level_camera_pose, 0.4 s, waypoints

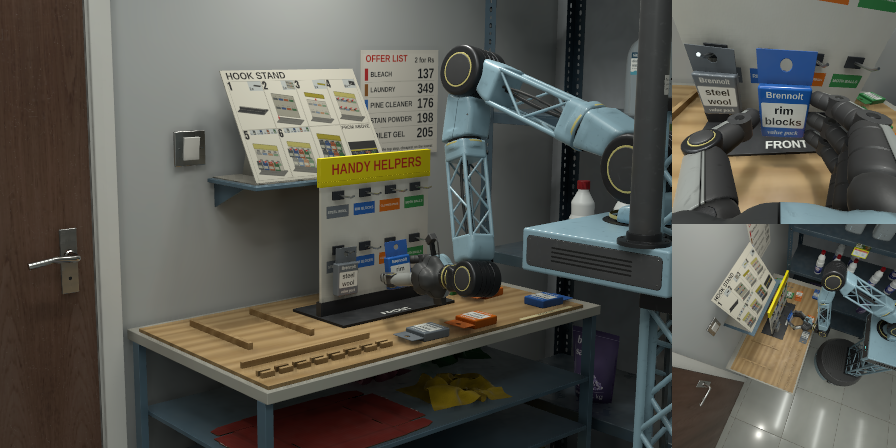R 162 538 2349, -53 15 83, 84 -5 54, 62, tips 0 -44 176, 30 41 178, 0 41 178, -30 41 178. Base. Camera 658, 0 17 98, 100 0 0
R541634837447515583584495554062t500500500i500500500m500500500r500500500 B500500500

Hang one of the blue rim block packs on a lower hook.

R535636837437507577577499564047t500504499i500498500m500498499r500499500
